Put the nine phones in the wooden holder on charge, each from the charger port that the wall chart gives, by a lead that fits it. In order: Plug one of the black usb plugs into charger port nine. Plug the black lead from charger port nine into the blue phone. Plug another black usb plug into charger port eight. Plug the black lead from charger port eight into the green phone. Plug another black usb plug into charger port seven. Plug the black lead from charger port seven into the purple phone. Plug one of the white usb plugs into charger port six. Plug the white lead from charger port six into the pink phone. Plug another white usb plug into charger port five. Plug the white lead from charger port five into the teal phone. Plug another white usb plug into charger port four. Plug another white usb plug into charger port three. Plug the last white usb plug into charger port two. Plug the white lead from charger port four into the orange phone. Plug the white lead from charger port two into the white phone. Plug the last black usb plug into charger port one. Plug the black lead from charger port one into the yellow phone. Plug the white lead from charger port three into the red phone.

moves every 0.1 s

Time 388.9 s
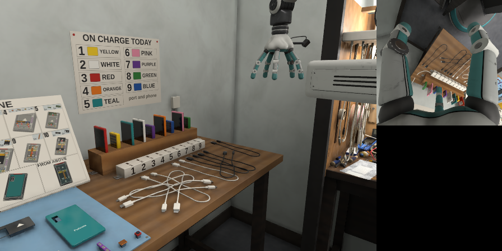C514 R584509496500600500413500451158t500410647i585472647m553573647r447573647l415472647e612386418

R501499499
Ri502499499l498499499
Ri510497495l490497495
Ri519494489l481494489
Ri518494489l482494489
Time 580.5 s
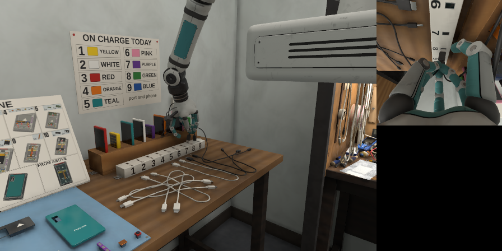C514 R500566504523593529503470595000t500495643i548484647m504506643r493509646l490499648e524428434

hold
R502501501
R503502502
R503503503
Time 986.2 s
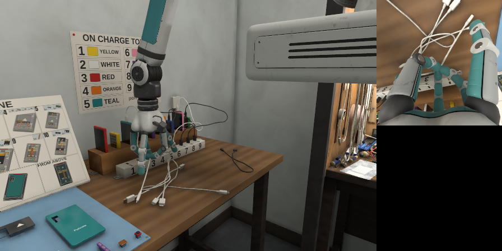C514 R468567428500600500410500543000t500493634i589471645m505504635r494503634l404469642e508413405

hold
hold
hold
hold
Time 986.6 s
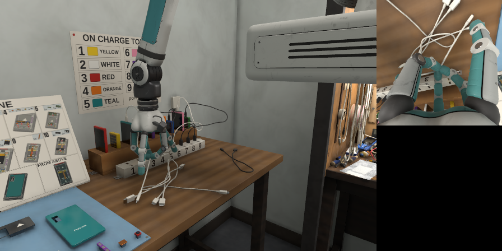C514 R468567428500600500410500543000t500493634i589471645m505504635r494503634l404469642e508413405

hold
hold
hold
R505491504
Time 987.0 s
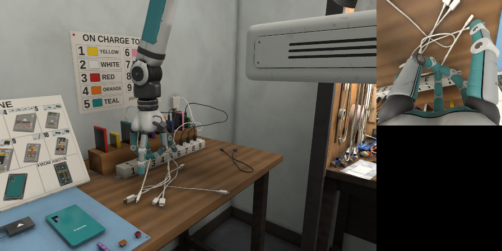C514 R468567428500600500410500543000t500493634i589471645m505504635r494503634l404469642e508413405

R508482507
R507480509500504500500
R504484509500510500500
R500490508500515500500
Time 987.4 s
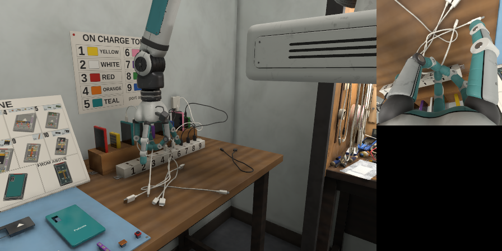C514 R471560432500600500413500549000t500493634i589471645m505504635r494503634l404469642e512408406

R498495506500517500500
R497498505500518500500
R496499504500519500500
R496500502500519500500
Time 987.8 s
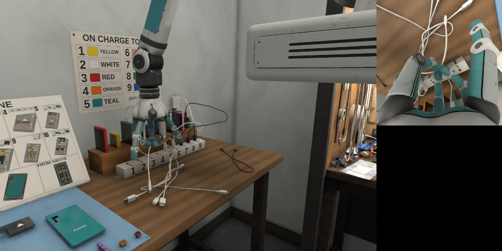C514 R469559434500600500429500571000t500493634i589471645m505504635r494503634l404469642e512408406

R497501501500518500500
R497502500500516501500
R498503499500514501500
R499502499500508500500
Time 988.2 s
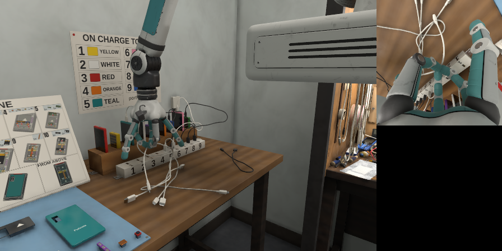C514 R467560434500600500446500584000t500493634i589471645m505504635r495503634l404469642e511410406

hold
hold
hold
hold
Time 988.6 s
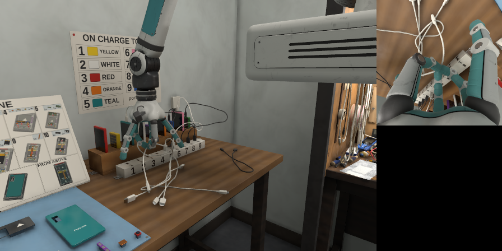C514 R467561434500600500450500587000t500493634i589471645m505504635r495503634l404469642e511410406

hold
hold
hold
hold
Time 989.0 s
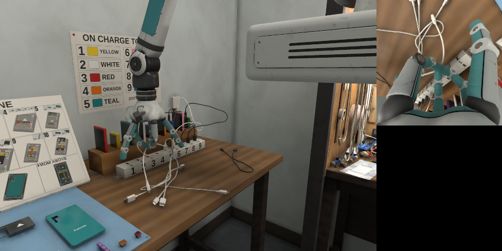C514 R467561434500600500450500587000t500493634i589471645m505504635r495503634l404469642e511410406

R507487503500495500500
R513476507500487500500
R516472510500476501500
R517476510500465500500
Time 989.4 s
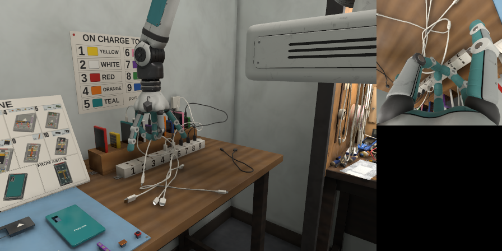C514 R471553436499600500434500575000t500493634i589471645m505504635r494503634l404469642e516404406

R518482510500457500500
R520488510500453500500
R523494509500452499500
R524497508500452499500
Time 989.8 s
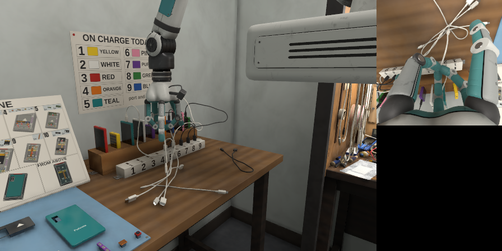C514 R479548440500600500402500519000t500493634i589471645m505504635r494503634l404469642e522399407

R525500506500453500500
R528502505500453500500
R532504504501453500500
R534505502501453500500
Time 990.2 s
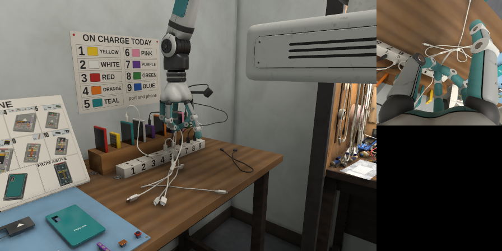C514 R490549443500600500413500451000t500493634i589471645m505504635r494503634l404469642e527396410

R536507500500454500500
R534509499500456499500
R530509498500460499500
R523508498500469500500
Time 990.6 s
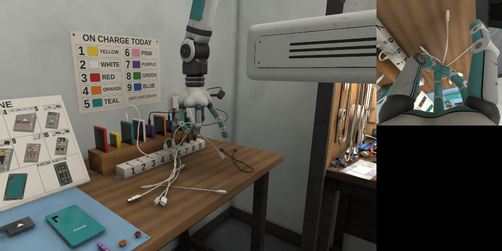C514 R504552442500600500460500408000t500493634i589471645m504504635r494503634l404469642e531396413

R516507499500480500500
R509504500500490500500
R504501500
hold
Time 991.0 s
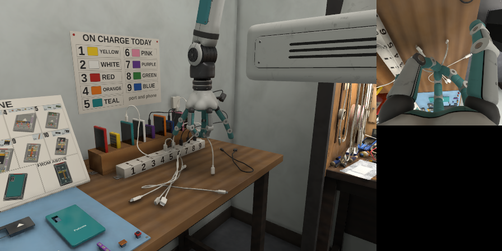C514 R508555442500600500478500402000t500493634i589471645m504504635r494503634l404469642e532397415

R501499500501500500500
hold
R501499499500500500500
hold
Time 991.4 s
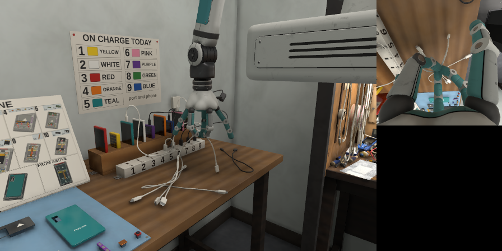C514 R508555442500600500478500402000t500493634i589471645m504504635r494503634l404469642e532396415

hold
hold
hold
hold
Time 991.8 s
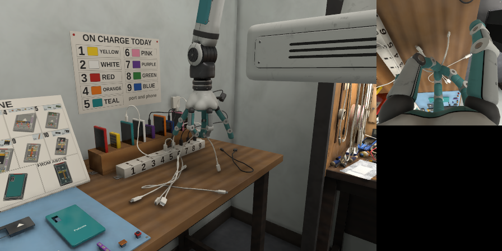C514 R508555442500600500478500402000t500493634i589471645m504504635r494503634l404469642e532396415

hold
hold
hold
hold
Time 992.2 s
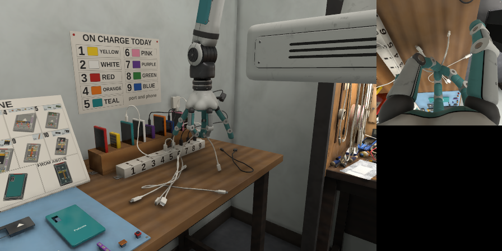C514 R508555442500600500478500402000t500493634i589471645m504504635r494503634l404469642e532396415

hold
hold
hold
R501507500500498500500
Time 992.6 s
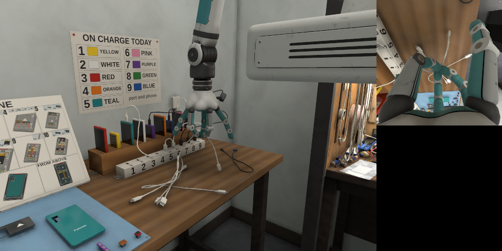C514 R508555442500600500478500402000t500493634i589471645m504504635r494503634l404469642e532396415

R500515500500496500500
R495521500500494500500
R491524499500493501500
R488528498500493501500
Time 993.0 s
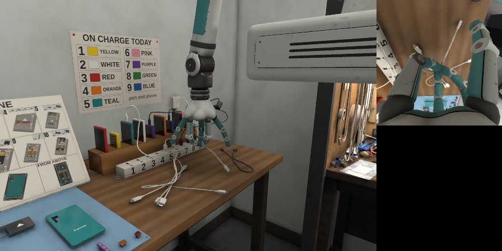C514 R506563442500600500486500401000t500493634i589471645m504504635r494503634l404469642e527403419

R487529498500493500500
R488529500500494500500
R491528501500495500500
R494525500
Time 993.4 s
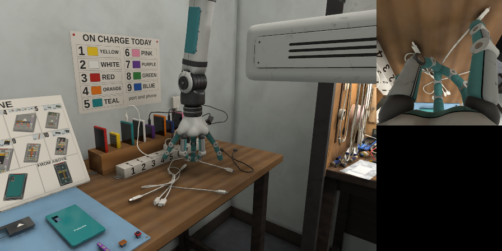C514 R501576442501600499495499400000t500493634i589471645m504504635r494503634l404469642e520415422

R496520500501499501500
R498515500
R499510500
R500504500
